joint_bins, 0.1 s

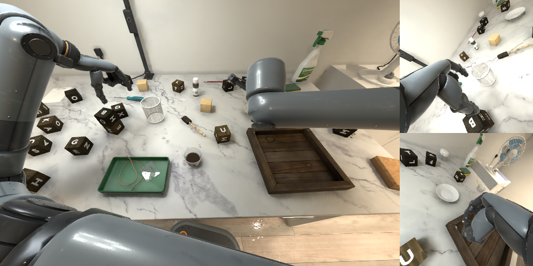R joints 99 65 -87 134 71 -98 132, 508 -112 109, 6 3 -100, 72 -69 2, 0, tips 17 39 107, 24 50 109, 6 44 68, -13 41 60. L joints 6 66 31 126 80 -97 11, 463 393 176, -1 1 -100, -96 29 1, 54, tips 17 1 123, 28 -94 125, 6 -44 75, -13 -40 67. Torso joints 439. Base. Head 13 50. Camera 125 17 440, 63 14 -76, 22 -98 0

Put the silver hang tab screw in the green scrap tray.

128 121 130 129 121 138 112 1 128 128 128 128 128 128 128 128 128 128 128 128 128 128 128 128 128 128 128 142 128 128 128 128 128 128 128 128 128 128 128 128 128 128 128 128 128 128
